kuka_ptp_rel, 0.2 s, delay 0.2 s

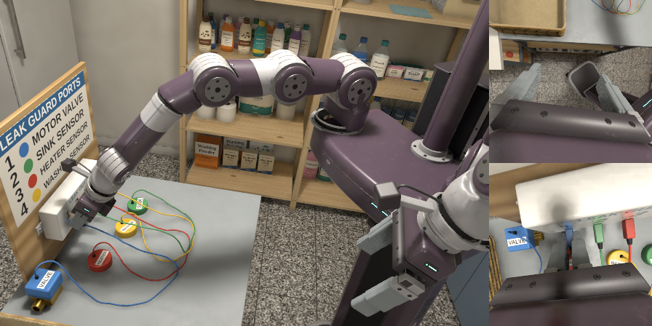R joints 10 83 -6 62 -47 17 -111, 671 -344 126, 42 -29 -86, -58 -82 0, 12. L joints 25 5 -6 142 41 40 79, 345 215 411, 27 -34 -90, -70 -72 6, 94. Torso joints 912. Base. Camera 695 426 832, -43 -69 -58, -88 47 10

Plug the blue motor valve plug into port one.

R: PTP_REL {A1 0.07, A2 0.18, A3 -0.12, A4 -0.14, A5 0.47, A6 -0.07, A7 -0.52}
R: GRIP(31.8)
L: PTP_REL {A1 -0.12, A2 0.11, A3 0.00, A4 -0.11, A5 -0.02, A6 -0.05, A7 0.13}
